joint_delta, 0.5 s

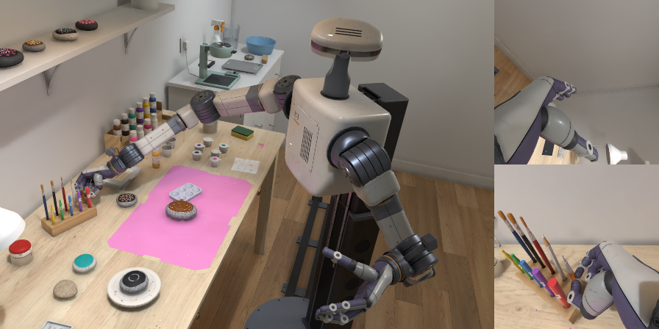R joints 59 45 -88 54 28 -9 120, 748 -377 64, 49 53 -69, 74 -67 1, 0, tips 17 35 106, 19 54 108, 7 44 68, -9 41 60, -21 40 55. L joints -30 14 77 139 80 -56 94, 313 503 402, 91 -37 17, -41 -81 42, 96, tips 15 12 123, 21 -106 124, 4 -106 125, -13 -107 122, -28 -104 102. Torso joints 720. Base. Camera 717 1039 1030, -32 -80 -51, -94 33 8

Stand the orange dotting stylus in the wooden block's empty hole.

R496542507547499494498522t499486500i498518500m500500504r500499504l500499503 L500500500500501500500500 B500500500
